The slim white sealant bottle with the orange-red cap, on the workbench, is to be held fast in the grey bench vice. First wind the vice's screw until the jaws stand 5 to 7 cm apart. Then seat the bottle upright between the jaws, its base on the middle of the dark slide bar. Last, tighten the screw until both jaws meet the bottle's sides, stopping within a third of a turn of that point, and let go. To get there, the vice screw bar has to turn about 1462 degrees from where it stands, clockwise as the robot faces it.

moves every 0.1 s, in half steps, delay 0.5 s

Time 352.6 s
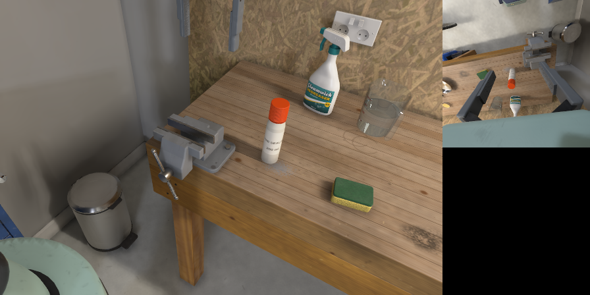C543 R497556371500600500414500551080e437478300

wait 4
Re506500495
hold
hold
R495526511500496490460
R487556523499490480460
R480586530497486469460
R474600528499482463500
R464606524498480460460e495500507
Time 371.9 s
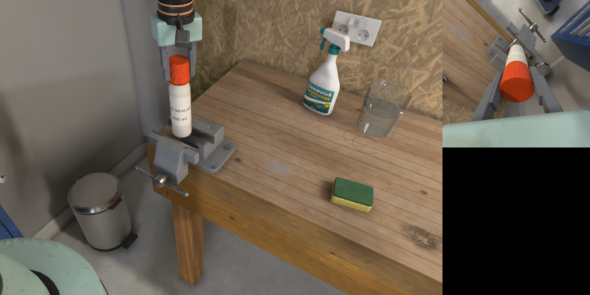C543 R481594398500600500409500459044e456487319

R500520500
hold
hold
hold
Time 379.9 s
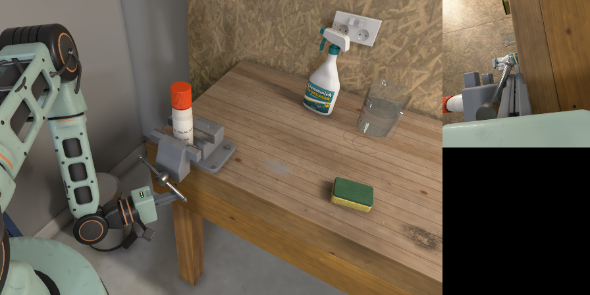C543 R487657377591501542499600500000e420570387

R509496494
R496516499
R476528500
R455528496
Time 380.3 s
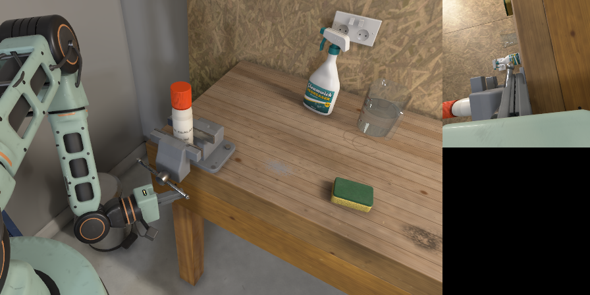C543 R488655376590502543498600500000e420568387

R439518490
R436508480500500500540
R431502470500500500540e448510494
R426500466500500500540e420512486
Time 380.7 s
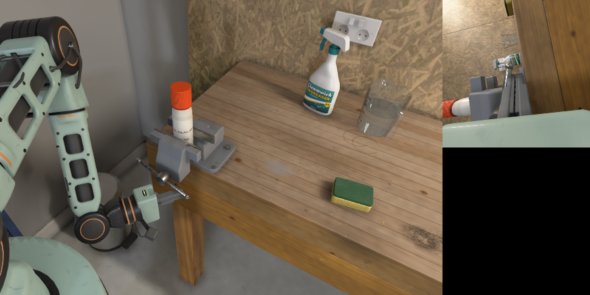C543 R488657376591500542500600500000e419572387

R432498468500500500540e423508486
R446498476500500500540
R471498485500500500540
R489500495500500500538
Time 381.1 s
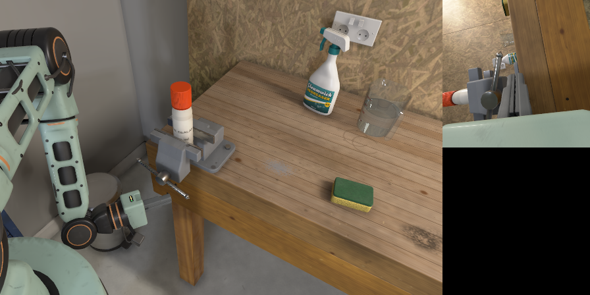C543 R477660374591500541500600500000e412575387

hold
hold
hold
hold
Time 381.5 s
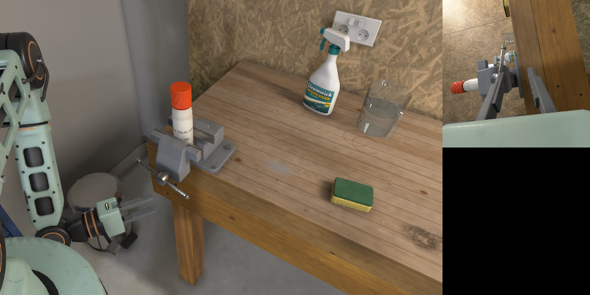C543 R465660368591500542500600500057e401576384

hold
hold
hold
hold
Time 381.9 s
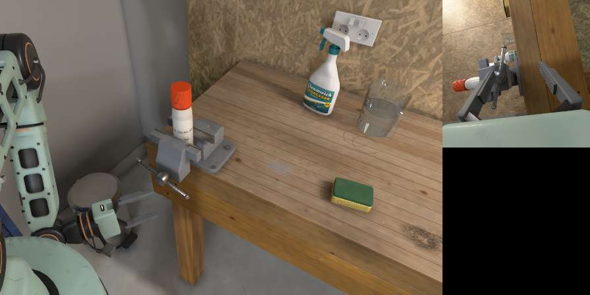C543 R465660368591500542500600500080e401576384

hold
hold
hold
hold
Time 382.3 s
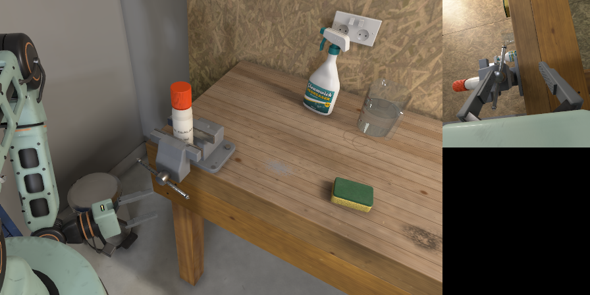C543 R465660369591500542500600500080e401576384

hold
